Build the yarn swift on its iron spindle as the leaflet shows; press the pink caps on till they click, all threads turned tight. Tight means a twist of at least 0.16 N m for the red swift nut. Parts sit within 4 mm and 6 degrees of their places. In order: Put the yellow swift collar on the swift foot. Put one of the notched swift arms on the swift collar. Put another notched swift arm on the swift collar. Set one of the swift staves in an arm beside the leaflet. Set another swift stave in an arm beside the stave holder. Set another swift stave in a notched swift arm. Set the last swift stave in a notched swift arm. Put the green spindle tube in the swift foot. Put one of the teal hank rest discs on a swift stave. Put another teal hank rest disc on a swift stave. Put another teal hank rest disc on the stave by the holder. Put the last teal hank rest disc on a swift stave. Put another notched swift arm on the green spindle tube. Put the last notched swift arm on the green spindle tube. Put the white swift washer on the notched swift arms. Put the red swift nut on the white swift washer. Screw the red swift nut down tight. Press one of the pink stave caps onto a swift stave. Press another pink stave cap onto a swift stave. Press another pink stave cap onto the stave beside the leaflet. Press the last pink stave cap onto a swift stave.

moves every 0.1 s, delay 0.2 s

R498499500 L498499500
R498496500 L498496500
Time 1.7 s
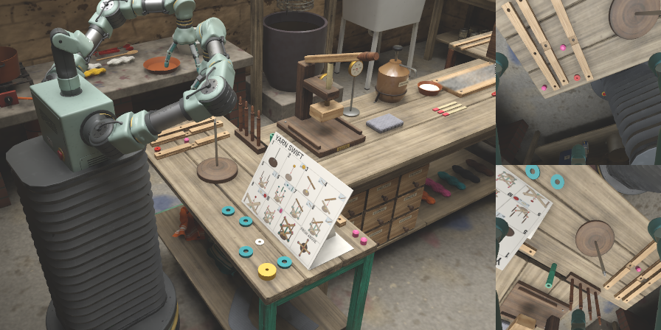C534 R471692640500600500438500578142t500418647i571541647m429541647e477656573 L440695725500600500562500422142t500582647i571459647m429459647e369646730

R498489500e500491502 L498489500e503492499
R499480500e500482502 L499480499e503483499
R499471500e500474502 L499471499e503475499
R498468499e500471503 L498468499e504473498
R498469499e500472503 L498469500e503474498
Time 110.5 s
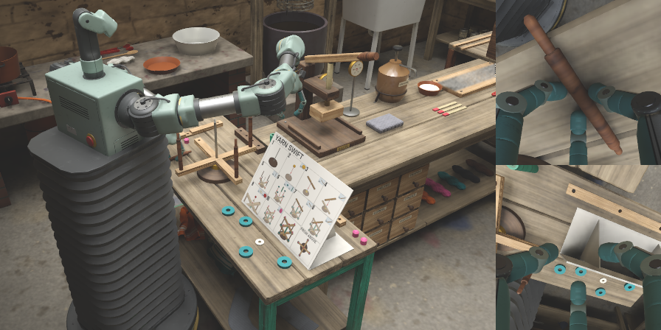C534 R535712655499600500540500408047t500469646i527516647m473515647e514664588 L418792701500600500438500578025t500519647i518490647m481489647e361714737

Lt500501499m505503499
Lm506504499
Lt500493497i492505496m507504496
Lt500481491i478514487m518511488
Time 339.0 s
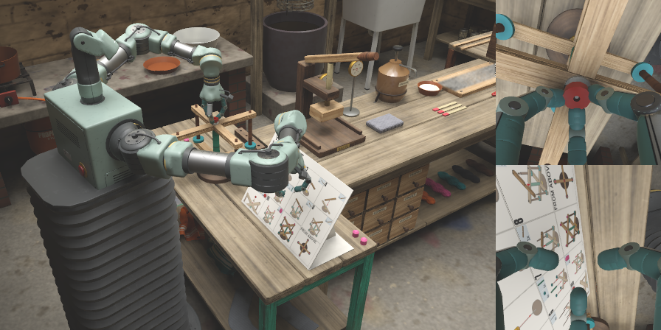C534 R530738572500600499401500511042t500471633i525514633m475515633e511672504 L466733682499600500482500402016t500518645i512486645m491493643e399660699

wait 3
Lt500475485i474534471m516502492
L501499498500501499500t500489495i488517491m507501497
L503499496t500501500i500500501m500499500
L504499496500502499500t500502500i502499500m499499500
Lt500503500i503500500m499498500
Lt500503500i505500500m499498499
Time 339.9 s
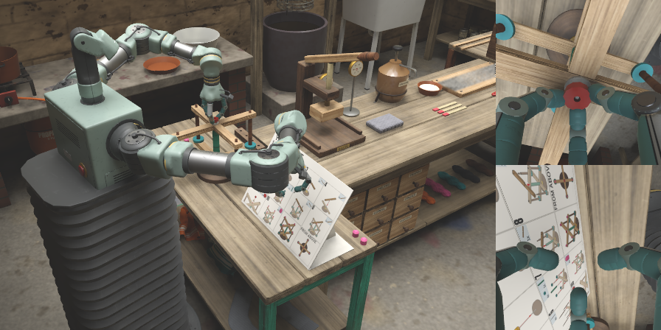C534 R530738572500600499401500511042t500471633i525514633m475515633e511672504 L466733682500600501482500402020t500520646i512484646m488493644e399660699

Lt500510500i512498500m491493500
Lt500508500i513498500m488492501
L499499499t500506501i509500501m487492502
Li504502501m494497502
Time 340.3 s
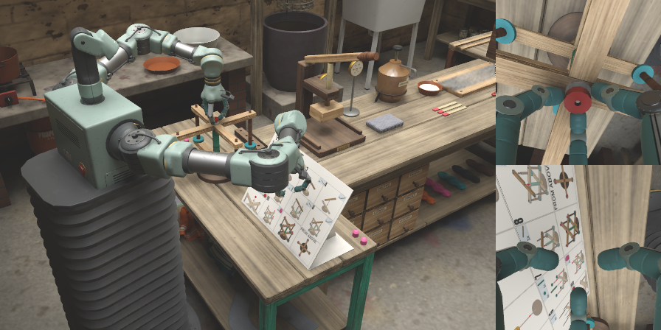C534 R530738572500600499401500511042t500471633i525514633m475515633e511672504 L467733681500600501481501402035t500527646i520483646m481488644e400660699

Lm498500501
hold
hold
hold
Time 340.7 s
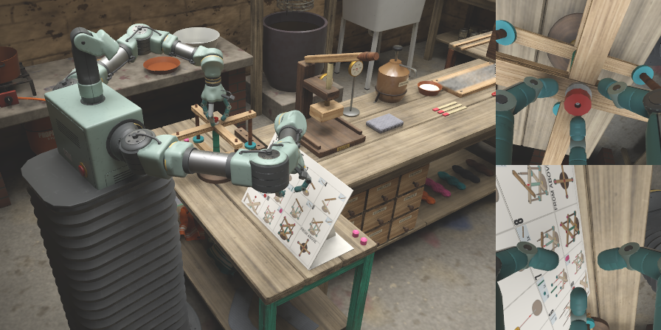C534 R530738572500600499401500511042t500471633i525514633m475515633e511672504 L467733681500600500481500402047t500531647i527484647m473484646e400660699

L498488500t500499500i499501500
L498477501t500493498i492505497m507504498
L497467504500499500500t500497500i498502500m502502500
L494463509500498500500t500494498i493504497m507504498
L490464519500496500500t500489496i486508494m514508494
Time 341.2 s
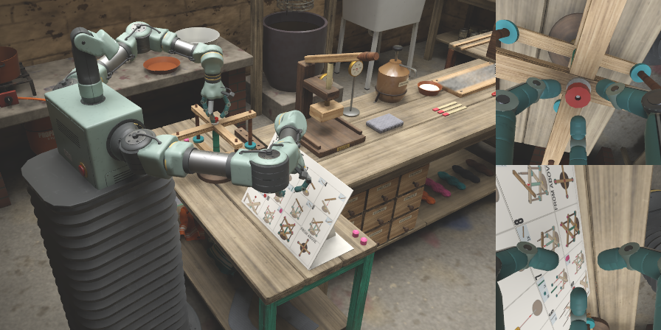C534 R530738572500600499401500511042t500471633i525514633m475515633e511672504 L467727681500600500481500402037t500527646i522487645m476486646e399657698

L485468530500495500500t500502501i502499501m499499501
L478474544500494500500
L472480555500494500500
L466487561500493500500
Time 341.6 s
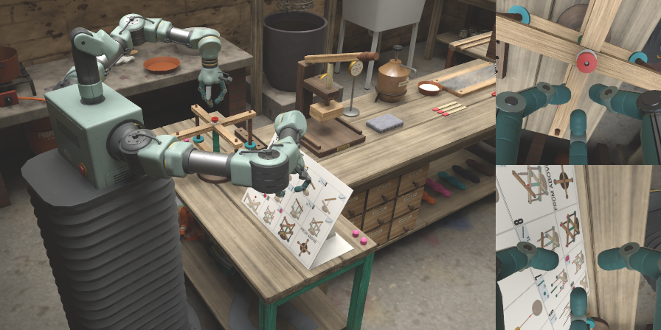C534 R530738572500600499401500511042t500471633i525514633m475515633e511672504 L463716690500600501487501401033t500526646i520488645m479488645e393650699

L463493563500492500500
L461500562500491500500
L461507560500492500500
L461516554500492500500
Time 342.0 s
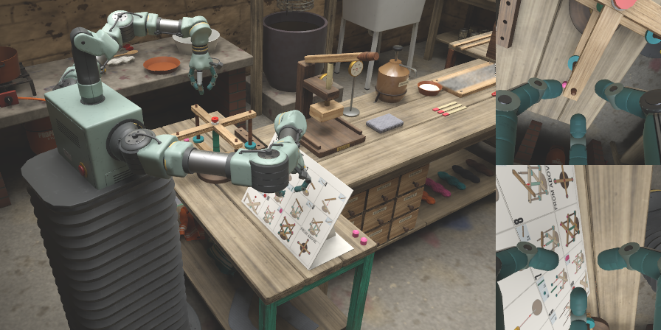C534 R530738572500600499401500511042t500471633i525514633m475515633e511672504 L452713712500600500496500400039t500528647i524486646m476486646e381650704

L463525548500493500500
L466537539501493500500
L470547531501494500500
L476558523500494500500
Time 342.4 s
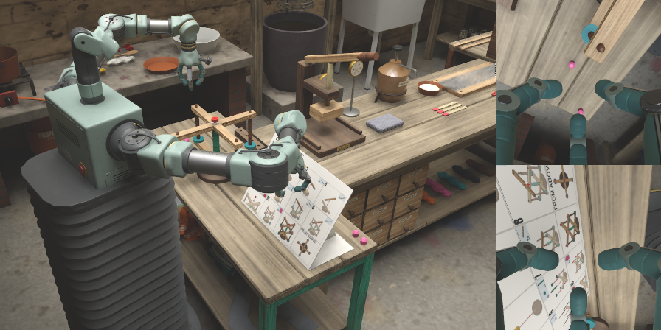C534 R530738572500600499401500511042t500471633i525514633m475515633e511672504 L439721730500600500505500400040t500528647i524486646m476486646e372656708

L481565517500494500500
L486569511500495500500
L489570507501496500500
L492570504501497500500
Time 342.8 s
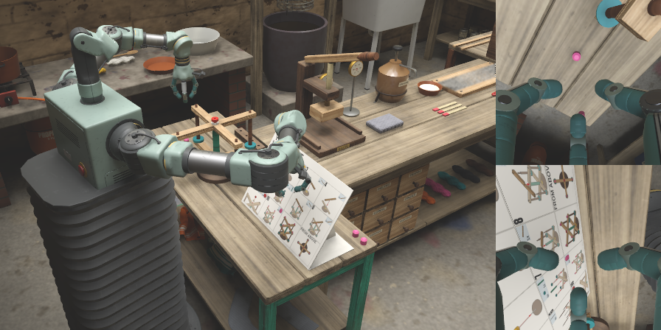C534 R530738572500600499401500511042t500471633i525514633m475515633e511672504 L432743737500600499512499401040t500528647i524486646m476486646e368669711

L494568502501497500500
L496561500
L497552499500498500500
L498540499
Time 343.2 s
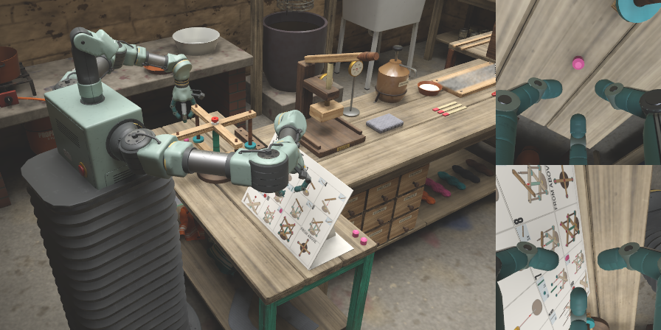C534 R530738572500600499401500511042t500471633i525514633m475515633e511672504 L430768739499600500516500401040t500528647i524486646m476486646e370683711

L499529499
L499516499
hold
hold
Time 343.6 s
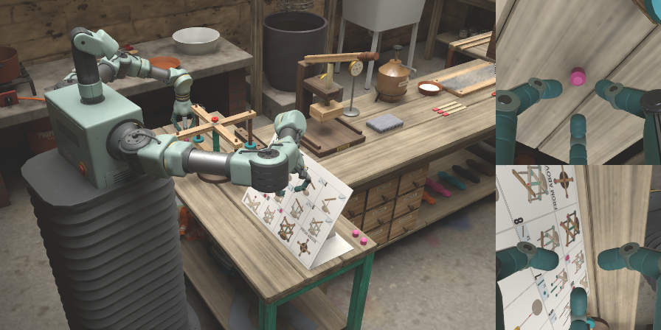C534 R530738572500600499401500511042t500471633i525514633m475515633e511672504 L430780739499600500517500401040t500528647i524486646m476486646e373690710

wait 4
L500498499
hold
hold
L500504499500500499500
L500509499
L500515499
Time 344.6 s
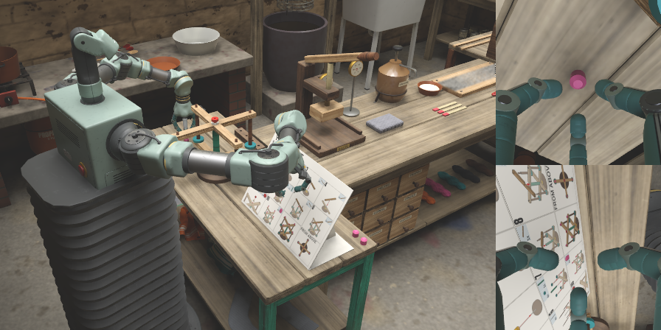C534 R530738572500600499401500511042t500471633i525514633m475515633e511672504 L430780739499600500517500401040t500528647i524486646m476486646e373691710

L500517499
L500517499
L499515499
L499512499
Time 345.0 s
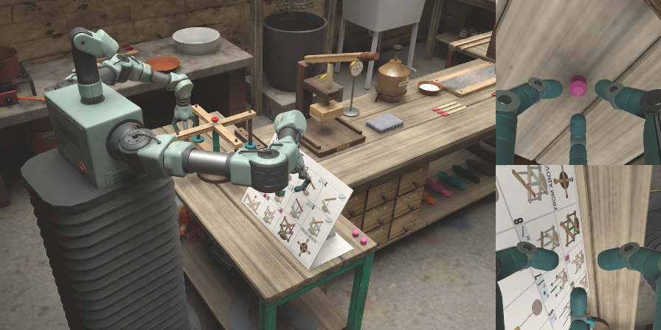C534 R530738572500600499401500511042t500471633i525514633m475515633e511672504 L430786739500600500517500401040t500528647i524486646m476486646e375695709

L498509499
L499506499
L499502499
hold
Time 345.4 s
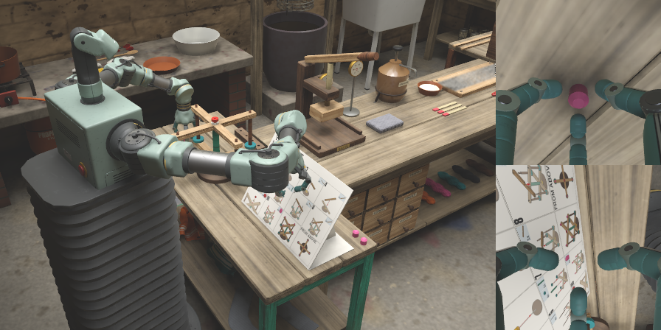C534 R530738572500600499401500511042t500471633i525514633m475515633e511672504 L430791739500600500517500401040t500528647i524486646m476486646e376698708

hold
Lt500495500i497502500m503502500
Li496502500m504503500
Lt500495500i496502500
Lt500495500i496502500m504502500
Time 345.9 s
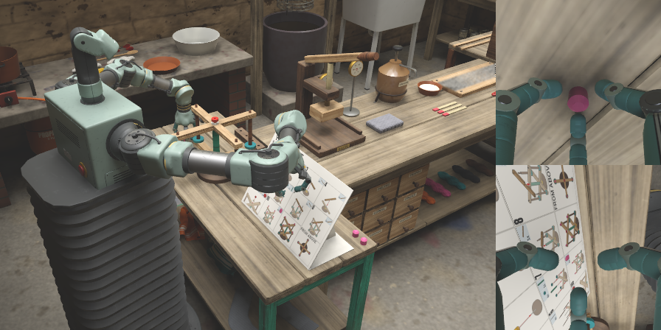C534 R530738572500600499401500511042t500471633i525514633m475515633e511672504 L430791739500600500517500401036t500525647i522487647m477487647e376698708

Lt500495500i496502500m504502500
Lt500495500i496502500m504502500
Lt500495500i496503500m504502500
Lt500495500i496503500m504502500
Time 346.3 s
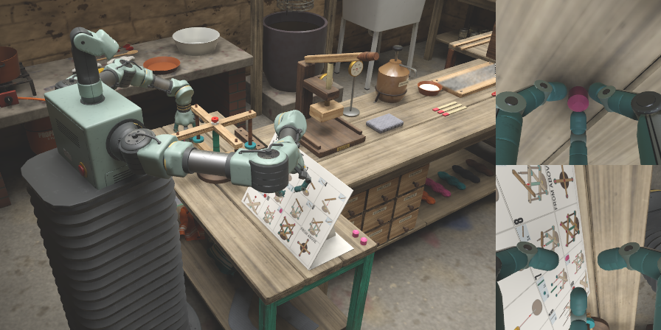C534 R530738572500600499401500511042t500471633i525514633m475515633e511672504 L430791739500600500517500401025t500519647i518490647m482489647e376698708

Lt500495500i496503500m504503500
Lt500497498i496502498m503502498
Lt500493496i491505495m509505495
Lt500489494i487508492m513508492
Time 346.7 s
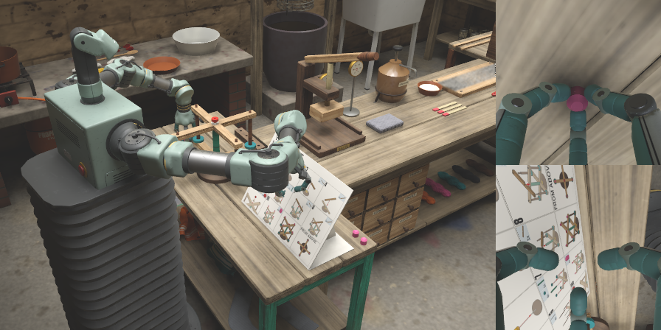C534 R530738572500600499401500511042t500471633i525514633m475515633e511672504 L430791739500600500517500401018t500515648i515491647m484491647e376698708

Li487508492m513508492
Lm513508493
Li487507493
hold
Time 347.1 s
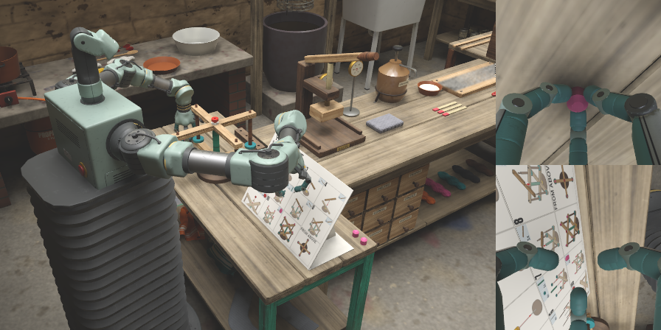C534 R530738572500600499401500511042t500471633i525514633m475515633e511672504 L430791739500600500517500401016t500515646i514492646m485492646e376698708

hold
L499489499
L499477499
L499463500
L499453500
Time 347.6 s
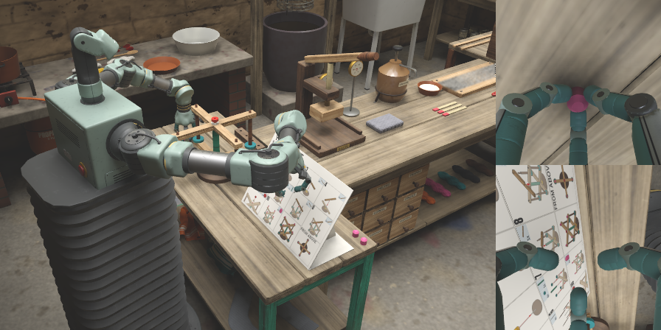C534 R530738572500600499401500511042t500471633i525514633m475515633e511672504 L430789738500600500517500401016t500515646i514492646m485492646e375696709

L499441499499500500500
L499431498
L500425495498500500500
L501424490
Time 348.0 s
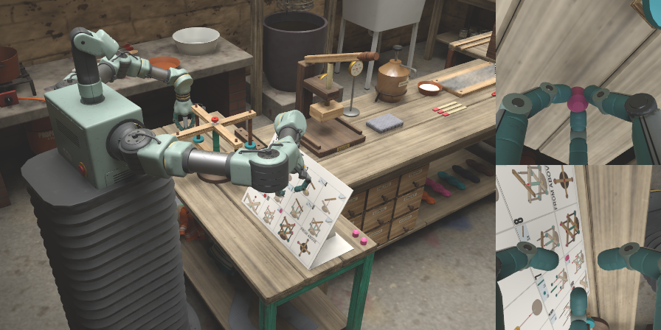C534 R530738572500600499401500511042t500471633i525514633m475515633e511672504 L430773739500600500517500401016t500515646i514492646m485492646e370684711

L502428480498500500500
L502434470498500501500
L502442456
L503450445498500501500
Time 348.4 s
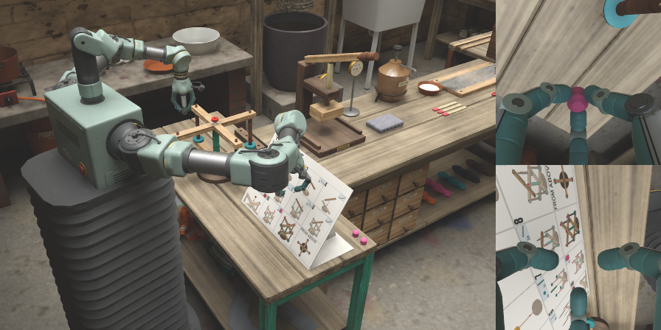C534 R530738572500600499401500511042t500471633i525514633m475515633e511672504 L431747734501600498517498401016t500515646i514492646m485492646e365669711

L503460436
L503468431498500500500
L503476427
L503481425
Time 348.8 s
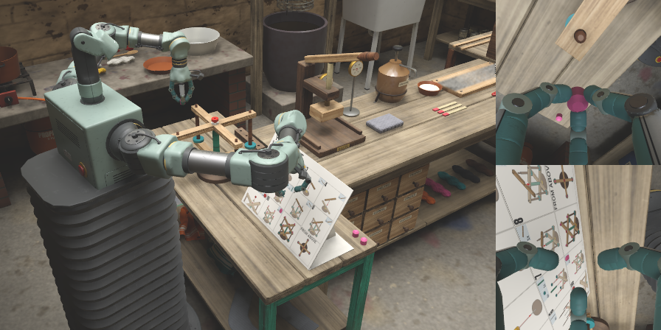C534 R530738572500600499401500511042t500471633i525514633m475515633e511672504 L433730715500600497517497401016t500515646i514492646m485492646e362660710

L502487424e516489496
L502491424
L501495427498500500500
L501499431
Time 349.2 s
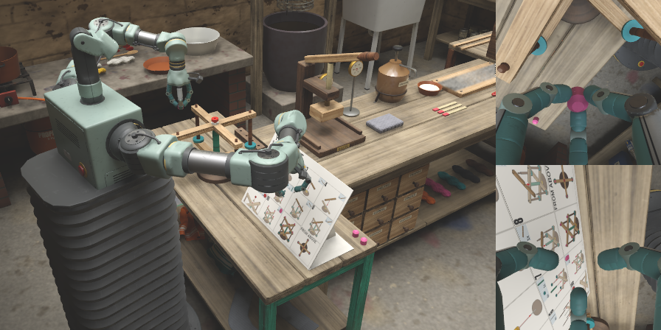C534 R530738572500600499401500511042t500471633i525514633m475515633e511672504 L434724689500600496516496401016t500515646i514492646m485492646e367656709

L501503442
L500507454
L499510470
L499512483
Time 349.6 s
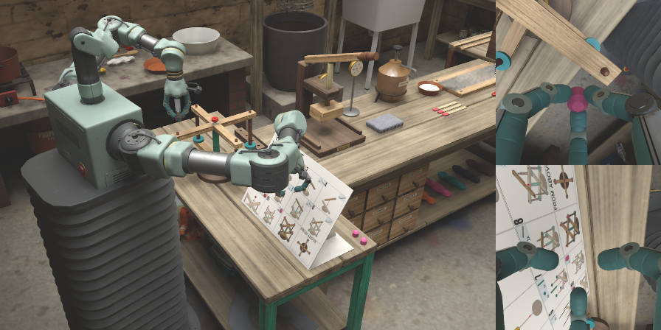C534 R530738572500600499401500511042t500471633i525514633m475515633e511672504 L435724666500600495517495402016t500515646i514492646m485492646e377656707

L498509493
hold
hold
L499499500
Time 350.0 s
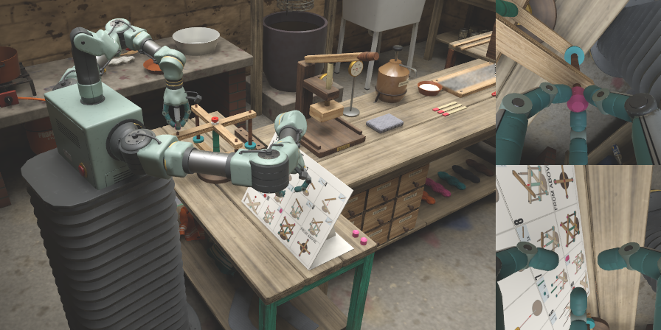C534 R530738572500600499401500511042t500471633i525514633m475515633e511672504 L435728659500600494517494402016t500515646i514492646m485492646e380658706

hold
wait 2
L498499501
L498500501
hold
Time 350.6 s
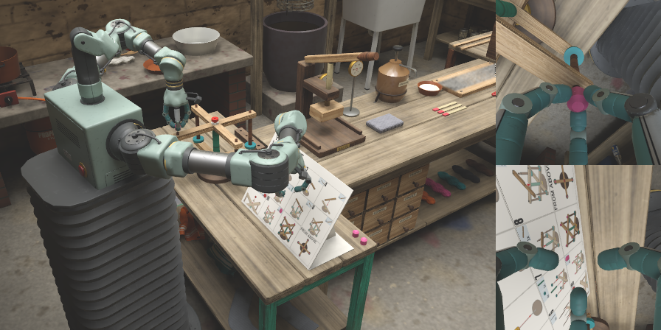C534 R530738572500600499401500511042t500471633i525514633m475515633e511672504 L435728659500600494517494402016t500515646i514492646m485492646e380658706

hold
hold
Lt500486493i484508491m515509492
L498500500t500477486i473515481m526515482
L498502500500500501500t500472480i467519472m533519473
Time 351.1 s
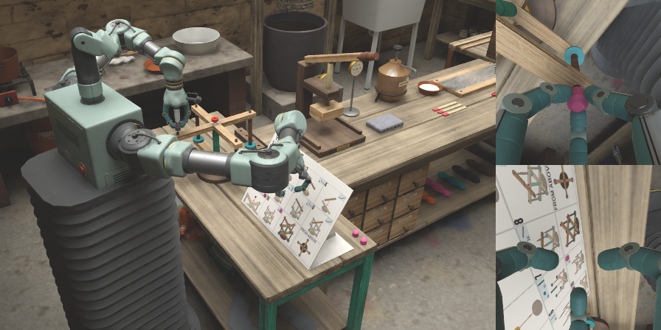C534 R530738572500600499401500511042t500471633i525514633m475515633e511672504 L435728660500600494517494402016t500515646i514492646m485492646e380658706

L498504500t500472481i467519472m533520473
L498505500t500473482
L499505500i467520472m533520472
L498506500
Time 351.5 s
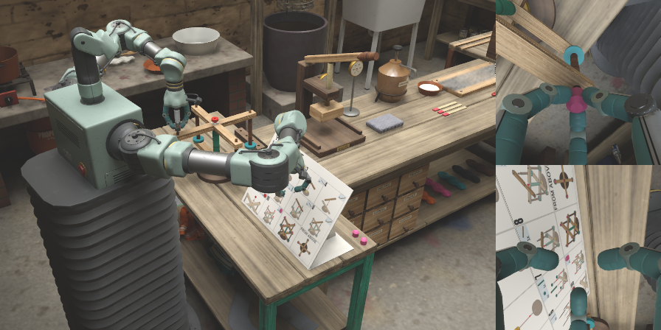C534 R530738572500600499401500511042t500471633i525514633m475515633e511672504 L434730660499600494517494402015t500513645i513491646m486491646e381659706

L498506500
L498506500501500500500
L499505500
L499506500
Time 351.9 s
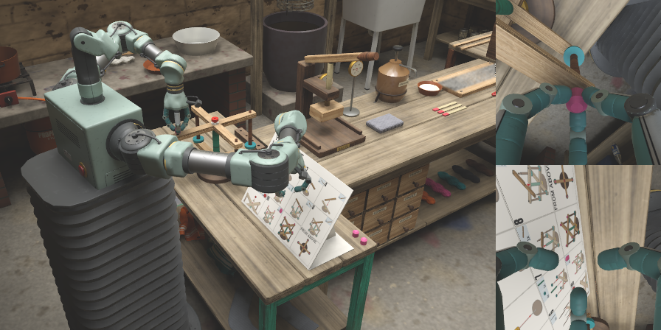C534 R530738572500600499401500511042t500471633i525514633m475515633e511672504 L434732660499600494517495402015t500513645i513491646m486491646e381661707

L499506500
L499507500
L499506501
L499506501
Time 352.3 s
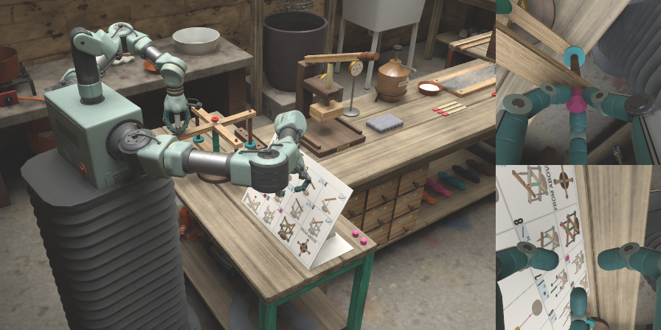C534 R530738572500600499401500511042t500471633i525514633m475515633e511672504 L434734660499600495517495402015t500513645i513491646m486491646e382662707

L499506501
L499508501
L499509501
L499511501
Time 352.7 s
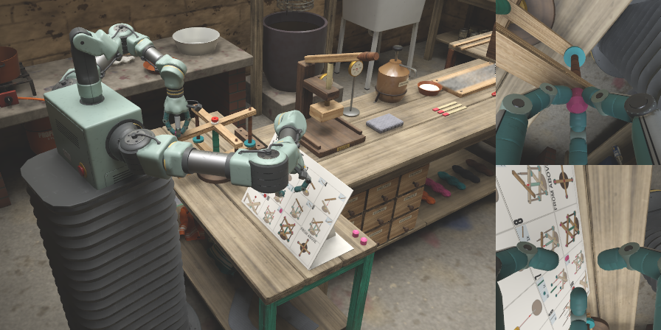C534 R530738572500600499401500511042t500471633i525514633m475515633e511672505 L434736660499600495517495402014t500513645i513492645m486491645e382663707

L499511501
L499499501
hold
hold
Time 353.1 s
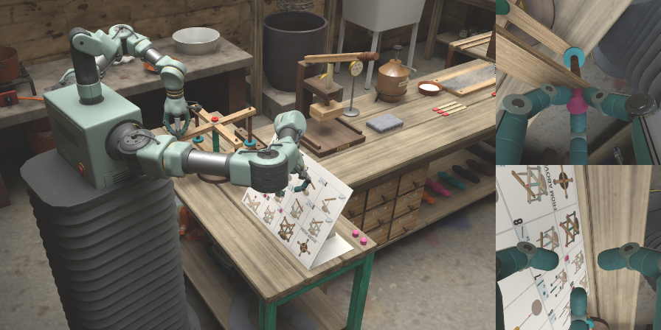C534 R530738571500600499401500511042t500471633i525514633m475515633e512672505 L434736659499600495517495402014t500513645i513492645m485491645e382663707

hold
hold
hold
L499499502
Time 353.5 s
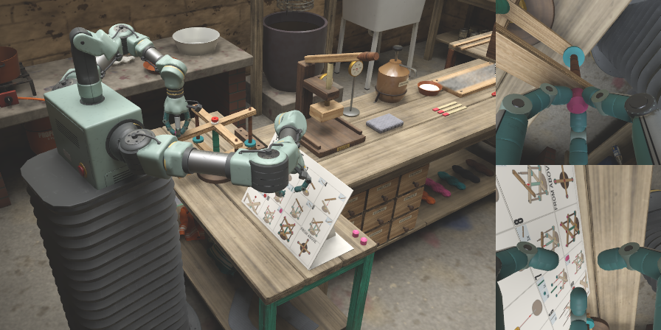C534 R530738572500600499401500511042t500471633i525514633m475515633e512672505 L434736660499600495517495402014t500513645i513492645m485492645e382663707

L499496503
L499494503
L500493503
L500494502
hold
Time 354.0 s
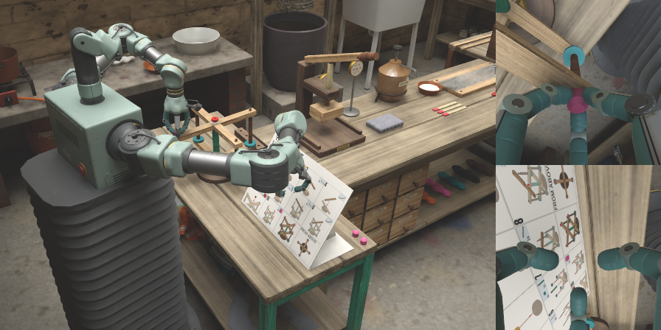C534 R530738572500600499401500511042t500471633i525514633m475515633e512672505 L434735660498600495517495402014t500513645i513492645m485492645e381662707

hold
hold
L499499500
hold
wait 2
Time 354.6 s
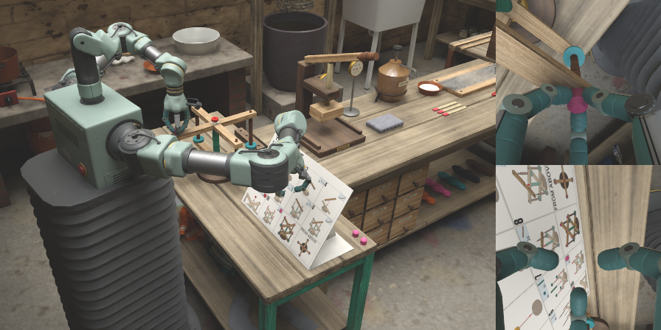C534 R530738572500600499401500511042t500471633i525514633m475515633e511672505 L434734660498600495517495402014t500513645i513492645m485492645e381662707

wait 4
Lt500474483i469519474m533519474
Lt500487493i484510490m517510490
L500499501t500501500i499500500m501500500
L500499502t500501500i501499500m499499500
Lt500502500i502499500m498499500
Lt500502499i503498499m498498499
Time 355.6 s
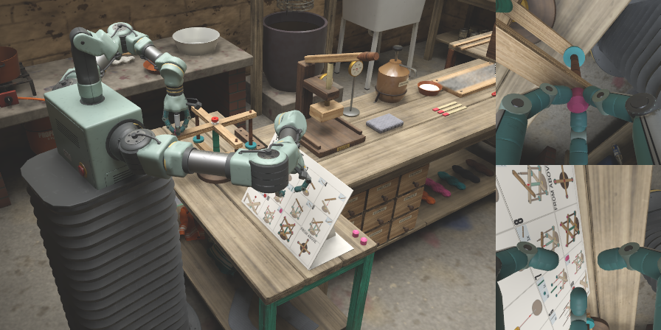C534 R530738572500600499401500511042t500471633i525514633m475515633e511672505 L434734660499600495517495402018t500515646i514491646m484491646e381662707

L499499500t500510500i508496501m494496500
Lt500512500i508496501m492494500
Lt500509501i507497501m495496501
Lt500503501m498499501
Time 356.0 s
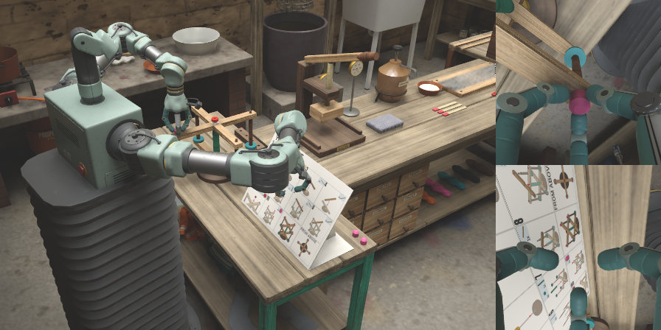C534 R530738572500600499401500511042t500471633i525514633m475515633e511672504 L434734661499600495517495402030t500522646i519488646m479488646e381661707

hold
Lm501501500
hold
hold
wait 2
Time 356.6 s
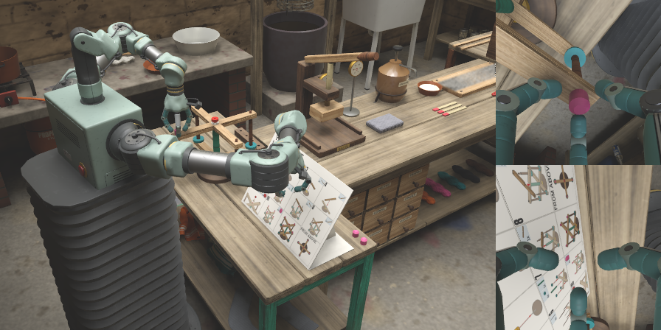C534 R530738572500600499401500511042t500471633i525514633m475515633e511672504 L434734661499600495517495402040t500528647i524486646m476486647e381661707

hold
L498499500
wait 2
L498489500
L498479501
L496474505
L492477511
L485483523
L479489535
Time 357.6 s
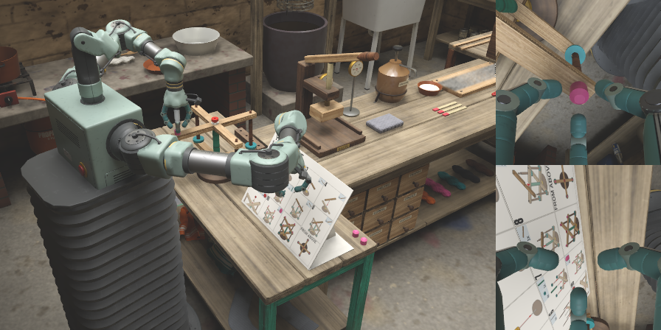C534 R530738572500600499401500511042t500471633i525514633m475515633e511672504 L434728662499600495517495402040t500528647i524486646m476486647e378657707

L473496548
L468502556501500500500
L465509561
L463513562502500500500
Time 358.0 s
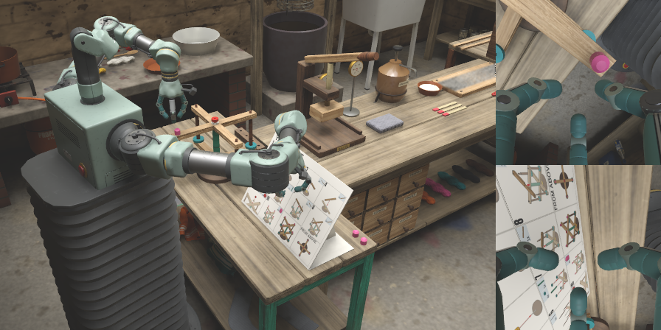C534 R530738572500600499401500511042t500471633i525514633m475515633e511672504 L427725674499600495517495402040t500528647i524486646m476486647e362657709

L463518562502500500500
L464521562
L465524561502500500500
L465527561
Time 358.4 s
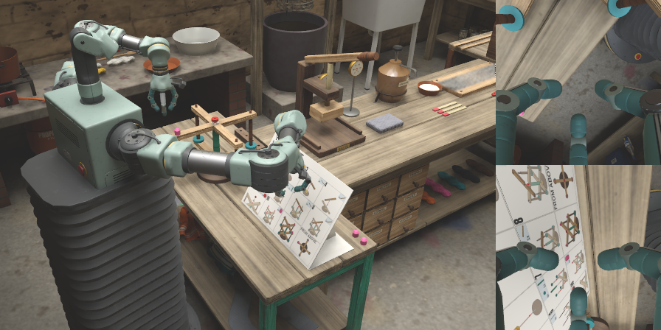C534 R530738572500600499401500511042t500471633i525514633m475515633e511672504 L415730697499600496517496401040t500528647i524486646m476486647e344662710

L466529559502500499500
L466532558
L467535556502500500500
L467538555502500500500e494515500
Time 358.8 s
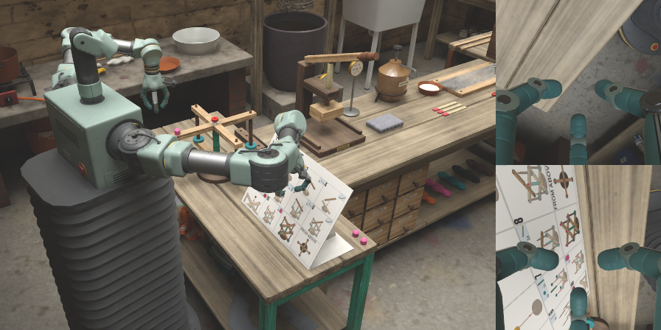C534 R530738572500600499401500511042t500471633i525514633m475515633e511672504 L403740718500600497517497401040t500528647i524486646m476486647e333669709

L468540553e499515501
L470543551e506517503
L472547547e511521504
L474549542e516521505
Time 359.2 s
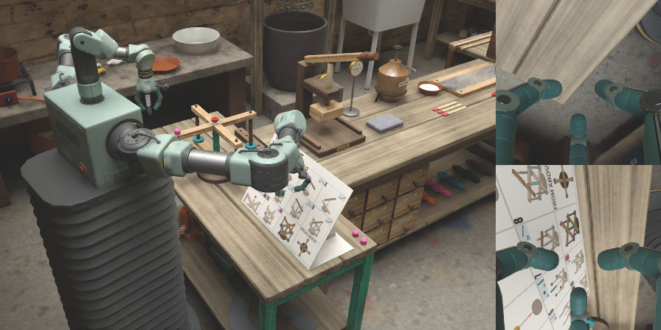C534 R530738572500600499401500511042t500471633i525514633m475515633e511672505 L392754738500600498517498401040t500528647i524486646m476486647e331675709

L478548533e518524504
L483544525e519525504
L490536515e516521502
L494528507
